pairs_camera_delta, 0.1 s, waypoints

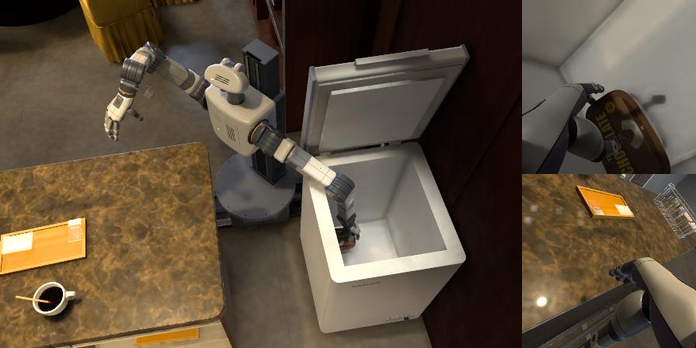R -479 -166 1701, 5 54 84, -69 63 -36, 96, tips 15 -12 123, 21 106 124, 4 106 125, -13 107 122, -28 104 102. L 424 320 2406, -38 50 77, -91 -9 -39, 76, tips 10 -28 123, 23 -124 115, -5 -115 122, -17 -126 114, -31 -111 97. Base. Camera 2352, -5 -54 -84

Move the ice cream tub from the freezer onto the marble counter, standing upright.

R: position x=+2 y=+0 z=-1 rotation rx=+0.1 ry=-0.1 rz=+0.1 | L: position x=-28 y=+7 z=+10 rotation rx=-0.1 ry=-2.2 rz=+1.4 grip=+1 thumb thumb_x=+2 thumb_y=+0 thumb_z=+1 index index_x=+0 index_y=+0 index_z=+0 middle middle_x=+0 middle_y=+2 middle_z=+2 ring ring_x=+3 ring_y=+1 ring_z=+1 little little_x=+0 little_y=+0 little_z=+0 | base forward=+0 left=+0 turn_left=+0.0
